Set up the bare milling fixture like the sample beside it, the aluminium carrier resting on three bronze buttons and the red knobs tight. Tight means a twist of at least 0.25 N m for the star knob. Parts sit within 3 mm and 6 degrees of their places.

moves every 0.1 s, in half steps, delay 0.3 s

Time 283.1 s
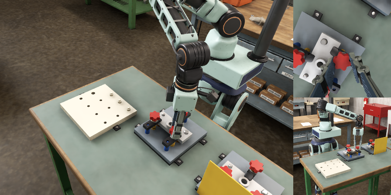C540 R538644381500600500474500403034e515542459

R498504499498612499500
R498504499498610499500
R498504499498610499500e530468490
R500504500498612499500
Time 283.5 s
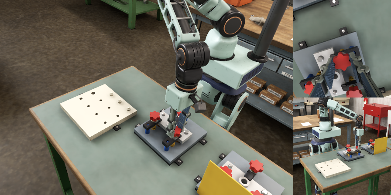C540 R538644381500600500416500446034e519536458

R500504500498614499500e533468488
R498504499498612499500
R498504499498610499500e536470487
R498504499499614502500
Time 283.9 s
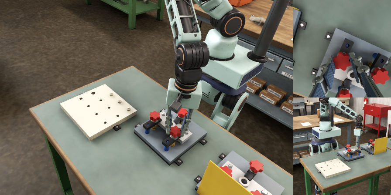C540 R538644381500600501404500526034e526529455

R498504499499612502500e537474485
R498504499498610499500
R498504499497612501500
R498504499499614502500e538478483
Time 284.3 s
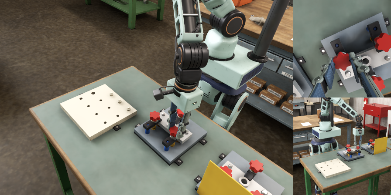C540 R538644381500600501456500590034e534522451

R498504499500614500500
R498504499500612500500
R498504499499610502500
R497504501499610502500e533486483
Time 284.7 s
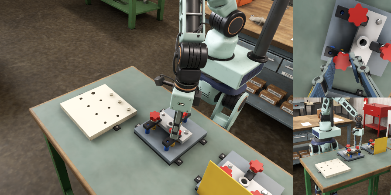C540 R538644381501600500547499588034e543517447

R499504502500612500500e547486474
R500504500500604500500e568484463
R498504499500566500500
hold
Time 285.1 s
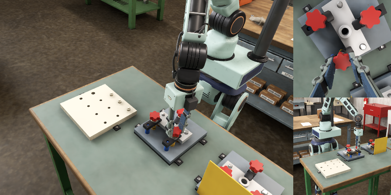C540 R538644381501600500594499534034e549514444

R498502499500504500500
hold
hold
R498504499500498500519
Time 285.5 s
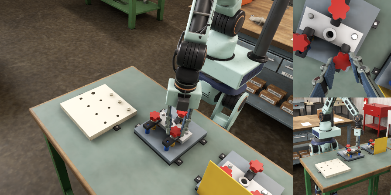C540 R538644381501600500599499485034e558512440

hold
R499502502500500500500
hold
R500500500500492500500e508498497
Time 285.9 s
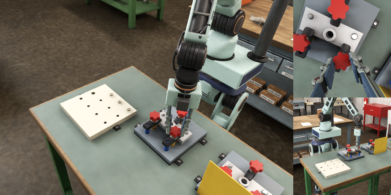C540 R537645381500600500599500485041e558512439

R500500500500450500500e506500496
R501500498500406500500
R500500500499384502500
R499500502500382500500
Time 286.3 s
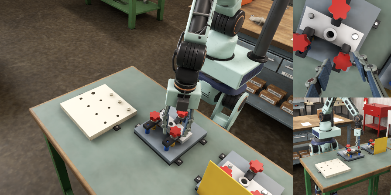C540 R537645382500600500599500487053e559512439

R500500500502382501500e464508518
R500500500500380500500
R500500500500384500500
R500500500500384500500
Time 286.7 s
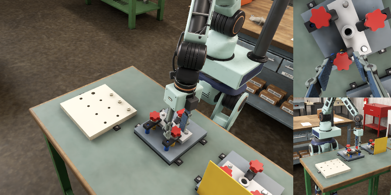C540 R537645381500600500579500561053e555512441

R501500498500380500500e461516519
R500500500500380500500
R499500502500384500500
R501500498500382500500e457522519
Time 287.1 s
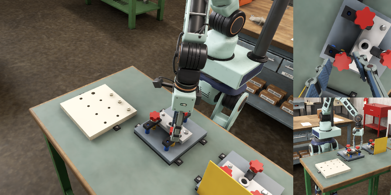C540 R538645381500600500490500599053e546516446

R500502500500384500500
R500502500500382500500
R500500500500380500500e459530520
R500500500500382500500
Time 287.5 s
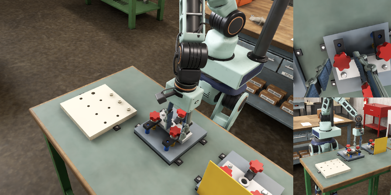C540 R538645381500600500423500564053e539519449

R500500500500380500500e458534517
R500500500502382501500
R500500500500382500500e463538515
R500500500500382500500
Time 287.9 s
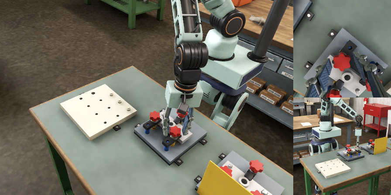C540 R538645381501600500402501479053e530525453

R500500500499380502500e466540514
R501500498499380502500
R500502500500382500500
R500500500500384500500e470540510
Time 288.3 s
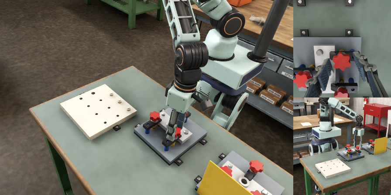C540 R538644381501600500455501411053e522532457

R500500500500384500500
R500502500500382500500e477540506
R500500500500382500500
R500500500502390501500e482536504
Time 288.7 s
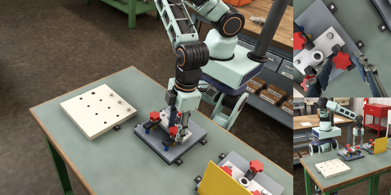C540 R538644381500600500542500409053e516541459

R500500500500432500500
R501502498500474500500
R500500500
hold
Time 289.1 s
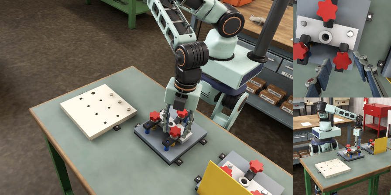C540 R538644381500600500596500473053e511549461

R500500500500502500460
R502500501500500500460
R502500501500500500460
R500500500500500500460
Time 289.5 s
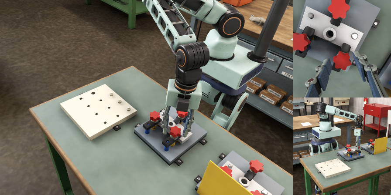C540 R538644381500600500599500485053e511550461

R500500500500500500465
hold
R500500500500508500500
R500500500500550500500
